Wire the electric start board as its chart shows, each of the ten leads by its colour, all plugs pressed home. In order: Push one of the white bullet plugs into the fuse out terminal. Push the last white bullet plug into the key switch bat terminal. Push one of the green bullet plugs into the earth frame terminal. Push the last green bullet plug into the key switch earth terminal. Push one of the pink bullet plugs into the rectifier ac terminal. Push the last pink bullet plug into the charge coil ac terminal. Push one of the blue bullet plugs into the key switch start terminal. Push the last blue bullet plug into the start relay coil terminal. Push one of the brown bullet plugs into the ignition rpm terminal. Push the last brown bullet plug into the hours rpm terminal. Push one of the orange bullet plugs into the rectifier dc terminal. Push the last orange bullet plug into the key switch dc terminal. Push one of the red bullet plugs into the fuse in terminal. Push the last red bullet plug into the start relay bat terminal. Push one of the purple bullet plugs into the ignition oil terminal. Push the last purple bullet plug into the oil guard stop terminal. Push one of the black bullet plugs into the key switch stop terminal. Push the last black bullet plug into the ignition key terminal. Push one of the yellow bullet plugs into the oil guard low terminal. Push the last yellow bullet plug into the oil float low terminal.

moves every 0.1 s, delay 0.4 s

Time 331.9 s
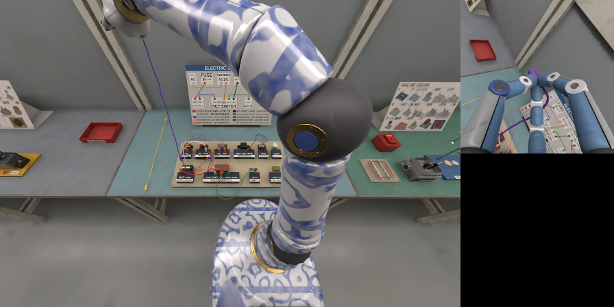C555 R427530380439537570573492568002t500492646i508504645m491504645e525528285 E500555

R536502514497505499500
R543502516497505498500
R550502517496506498500
R556503519496508498500
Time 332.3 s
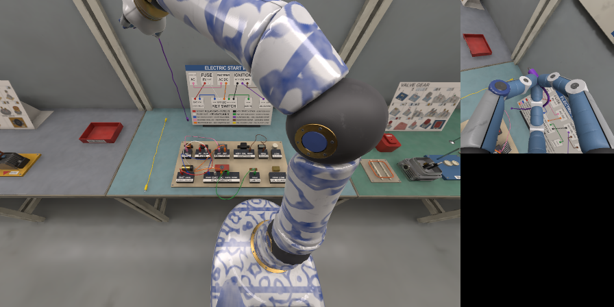C555 R438531385442540571576493565002t500492646i508504645m491504645e528527283 E500555

R559503520496509498500
R563503520496509498500
R565503518496510498500
R567502515496511498500
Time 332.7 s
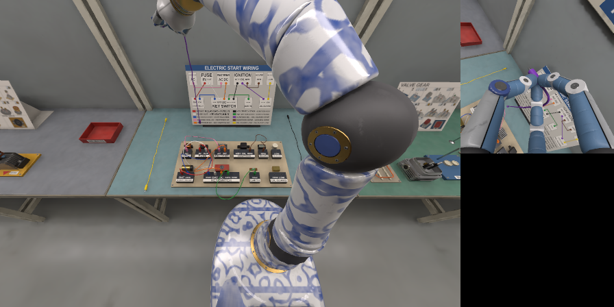C555 R462532394451546574582495557002t500492646i508504645m491504645e532526280 E500555

R569503513496511498500
R570503511497511498500
R572503509497512498500
R572503506498513498500
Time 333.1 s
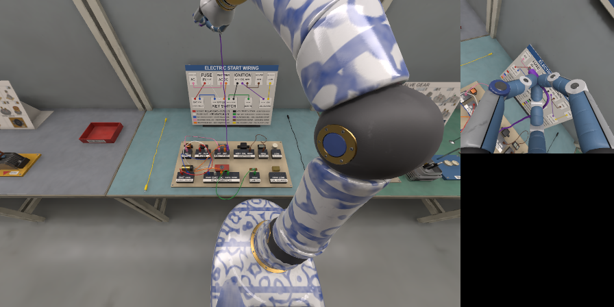C555 R487533401462550577588495547002t500492646i508504645m491504645e534525278 E500555

R571504505498513498500
R571503503499514498500
R570503501499514498500
R570503498500514498500
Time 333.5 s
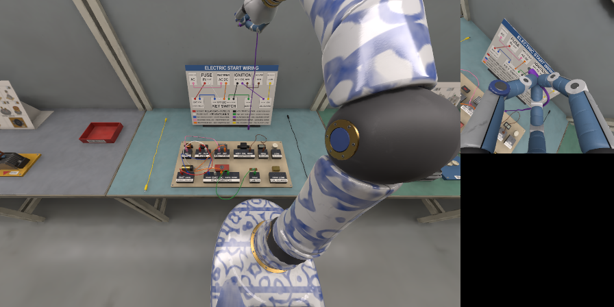C555 R517535405476554581595495531002t500492646i508504645m491504645e537525277 E500555

R570504497501514498500
R568504495502514498500
R566503494502515498500
R565503492503515498500
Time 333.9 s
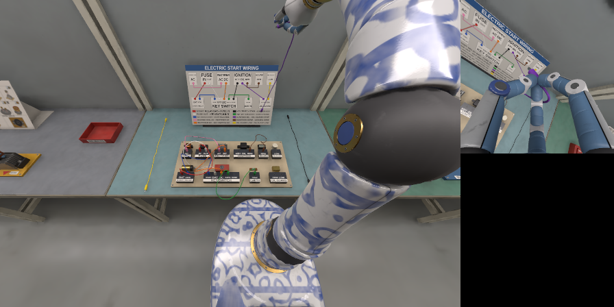C555 R548536406494556583599493512002t500492646i508504645m491504645e540525277 E500555

R563504492504514498500
R562507491505514498500
R560510490505514498500
R552517489503512497500
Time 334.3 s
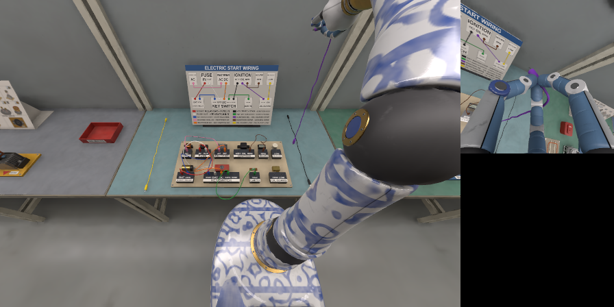C555 R577538403512553584599491491002t500492646i508504645m491504645e542526277 E500555

R544524488501509495500
R534528488499506494500
R525530487497503493500
R518533488496501492500
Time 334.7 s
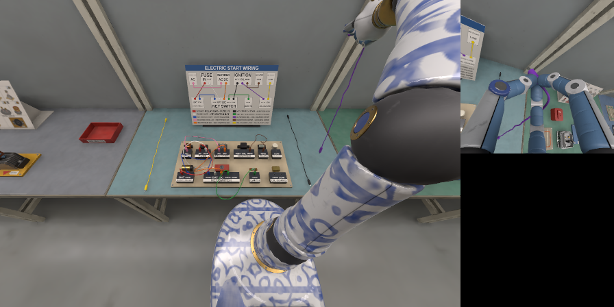C555 R606544399531547583595488471002t500492646i508504645m491504645e545526277 E500555

R514535489495500492500
R507541490493498492500
R498547490491496491500
R486551489488492490500
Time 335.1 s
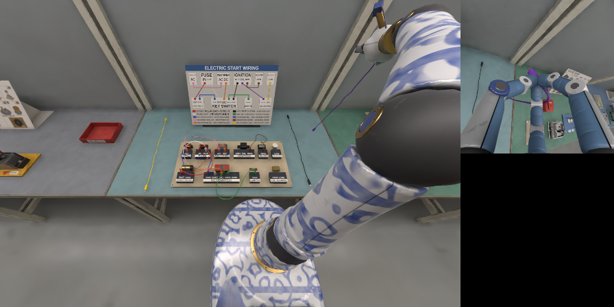C555 R615555394538546580592479468002t500492646i508504645m491504645e546526276 E500555

R475551490485489489500
R468549492484488489500
R464547494484487490500
R461545495485487490500
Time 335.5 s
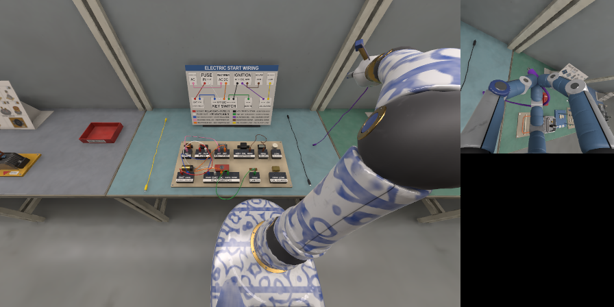C555 R615575390540551577590463478002t500492646i508504645m491504645e546526276 E500555

R458543495486487491500
R454541496486486491500
R452540496486486492500
R450538497487486492500
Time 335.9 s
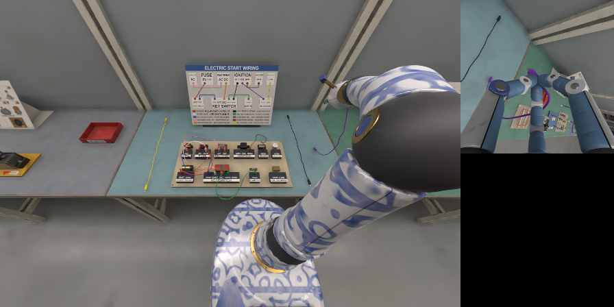C555 R597598386534562571583445508002t500492646i508504645m491504645e543525275 E500555

R448537497487486492500e494502510
R446535497488486493500
R447535497489487494500
R444535496490486494500
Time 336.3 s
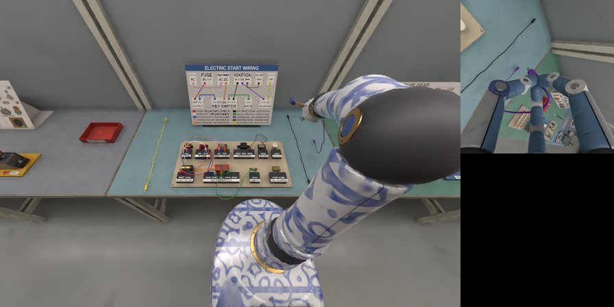C555 R580613384530570565573439532002t500492646i508504645m491504645e539526278 E500555

R445535496491487494500t500501500i487496492
R446534495491488495500
R448533496491488496500i486496491
R453533497493489497500
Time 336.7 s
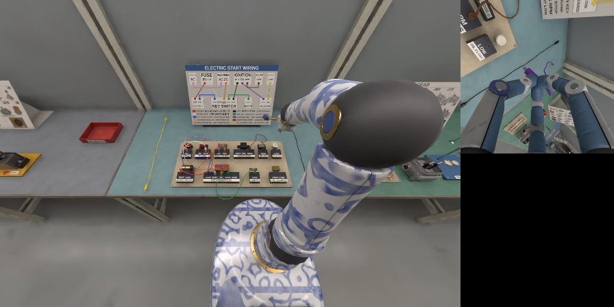C555 R557628383525577559558439555000t500492646i506504644m492504645e536527284 E500555

R459531498494490498500
R465527498495492498500
R472523497496494498500
R474520497496494499500
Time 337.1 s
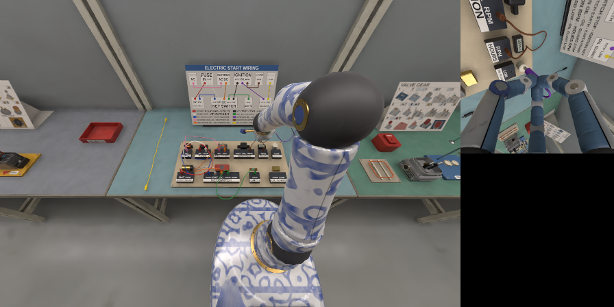C555 R535642381521582553542443570000t500492647i506504644m492504645e530530294 E500555

R474517499497494499500
R479515500498496499500e493508513
R486514499499497499500
R493510499
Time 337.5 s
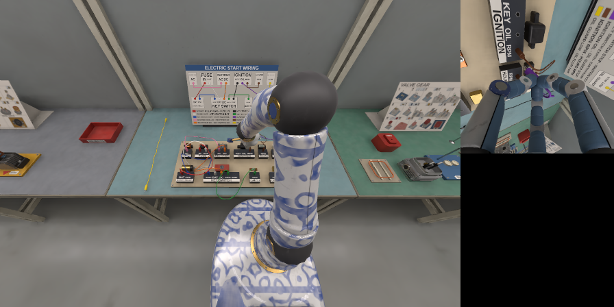C555 R521653380519585550533447578000t500492647i506504644m492504645e524534302 E500555

R497506500
R500502500
hold
hold
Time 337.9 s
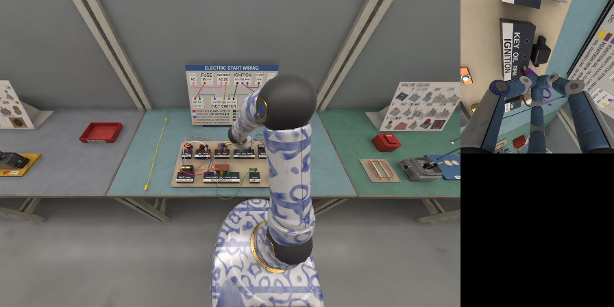C555 R515659379518585549528448581000t500492647i506504644m492504645e520538306 E500555

R500500500
hold
hold
R500504501502500499500
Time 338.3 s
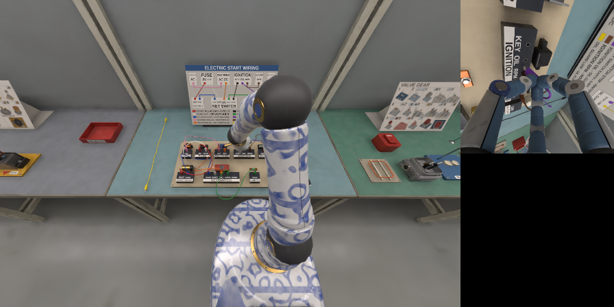C555 R515660379517585549528448581000t500492647i506504644m492504645e520538307 E500555

R499509502504500499500
R498513503506500498500
R499513504507501498500
R500509504
R502505503502500499500
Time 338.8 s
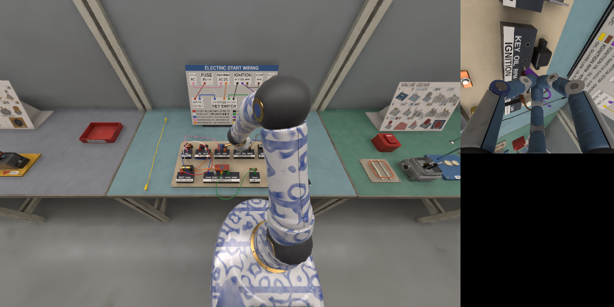C555 R514661380518584551528446580000t500492647i506504644m492504645e518539308 E500555

R504504502
R505504502
R505504503
R505504503
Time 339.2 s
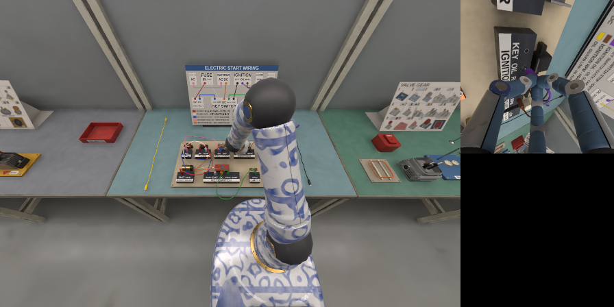C555 R514666382520580556527440575000t500492647i506504644m492504645e516543312 E500555

R505504502e499503504
R504504502e499503503
R502503499497500501500e499500500
R499502495494500502500
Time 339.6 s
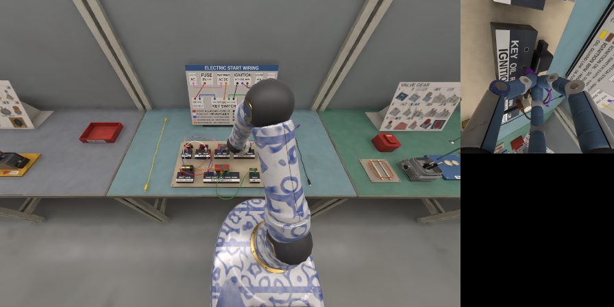C555 R516667383520580557527440575000t500492647i506504644m492504645e517544314 E500555

R497501493493500503500
R496501494493500503500i487494491
R497501496
Ri488493491m512497494
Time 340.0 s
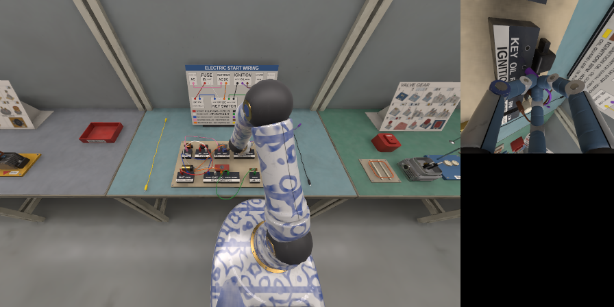C555 R518669383520582554528442577001t500492647i506505644m492505645e516544314 E500555

R499502499
hold
hold
R498505499
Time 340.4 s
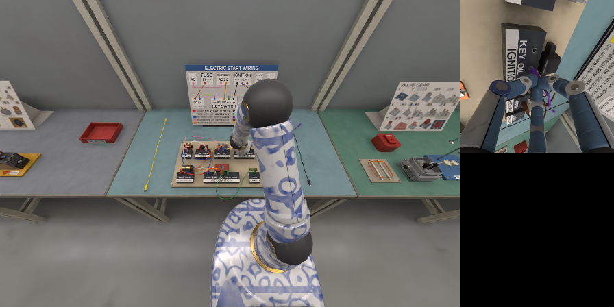C555 R517669381518586549529448580001t500492647i505506644m491505645e515543313 E500555

R498508498
R498509498
R499509498
R499509499m510497495
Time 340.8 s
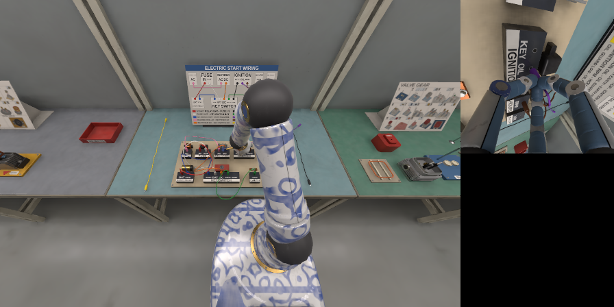C555 R516669381518586549529448580001t500492647i505506644m491505645e515544313 E500555

R499508500
hold
Rt500499500m510495495
R500503500
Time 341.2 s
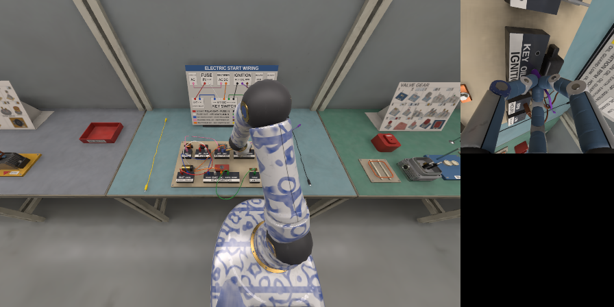C555 R516671380518585549529448580002t500492646i506506644m491506645e515545314 E500555

R500499501m508496496
R500496502
R500493501
R500494500
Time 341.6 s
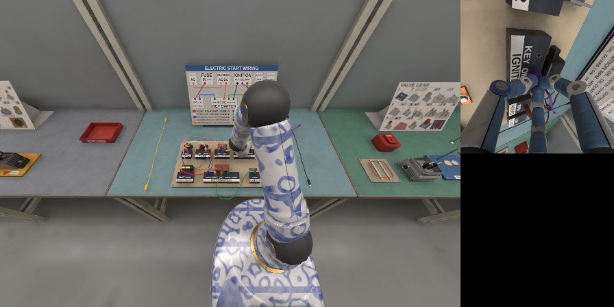C555 R516671380518585549529448580003t500492646i506507644m491507645e515545314 E500555

Rt500501500i488496491m509500496
R500500500i489496493
hold
hold
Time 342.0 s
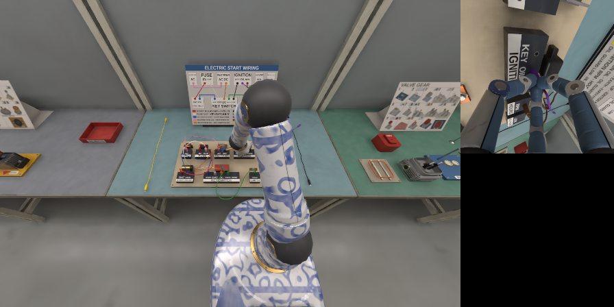C555 R516669381517586548529449581000t500491647i504504642m491504644e515543312 E500555

hold
hold
R501500500
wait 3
Ri510504505m497503502
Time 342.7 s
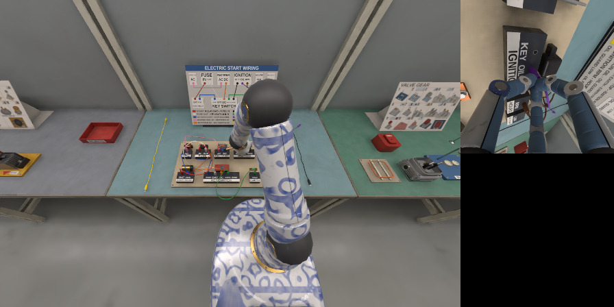C555 R516669381517586548529449581000t500491647i502503641m491504644e515543313 E500555

hold
Ri509503505
hold
hold
hold
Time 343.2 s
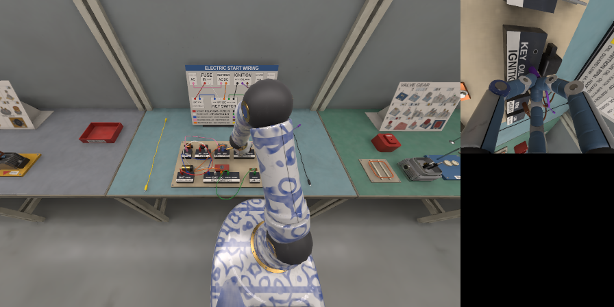C555 R516669381517586548529449581004t500491647i507505644m490506646e515543313 E500555

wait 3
R500497499
R499493497
R499485494
R502478493499499500500
R516474495497495496500
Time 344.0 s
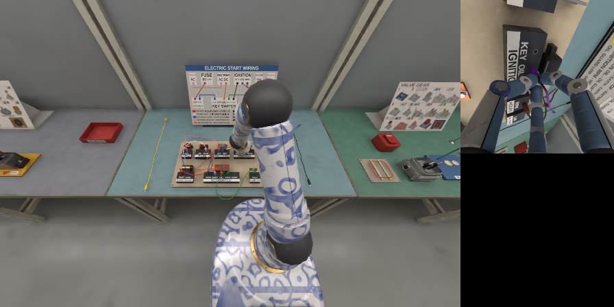C555 R516668380517586548529449581007t500492647i512507647m488507646e515543312 E500555

R531474498495490491500
R541479501491484487500
R544484503487480483500
R543487504485476481500
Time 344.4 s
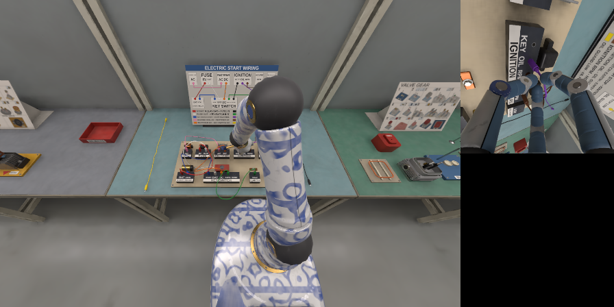C555 R519660378518586547526450582007t500492647i512507647m488507646e519538306 E500555

R540489504484475481500
R538490504483475482500
R537490504482474482500
R535490504481473483500
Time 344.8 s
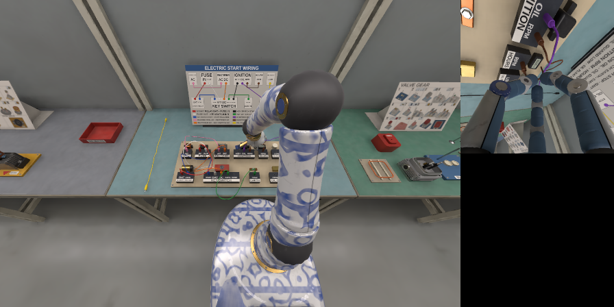C555 R536652379525589539490462592007t500492647i512507647m488507646e532534303 E500555

R535489504480473484500
R535490503479474485500
R536490503479475486500
R536490504479475487500
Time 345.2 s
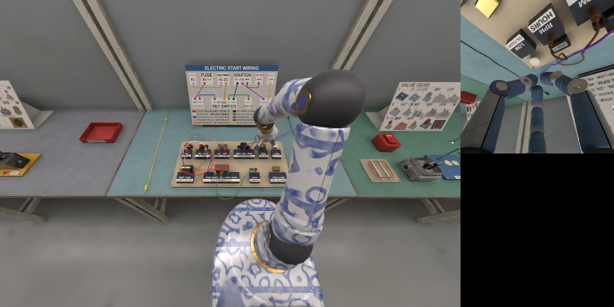C555 R553648380535589527450494586007t500492647i512507647m488507646e540536305 E500555

R537490504478475488500
R538489504477475489500
R540489504477476490500
R540489504480479492500
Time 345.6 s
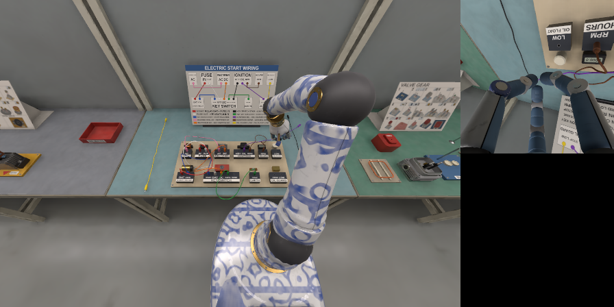C555 R570643381546588514422533553007t500492647i512507647m488507646e546538308 E500555

R538489504483483493500
R529492502488489495500
R518494501493494497500
R508497501
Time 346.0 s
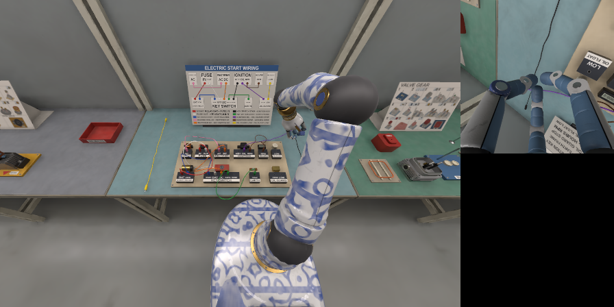C555 R585639383553584504416552516007t500492647i512507647m488507646e552542312 E500555

R503499501500499499500
hold
hold
R501503505
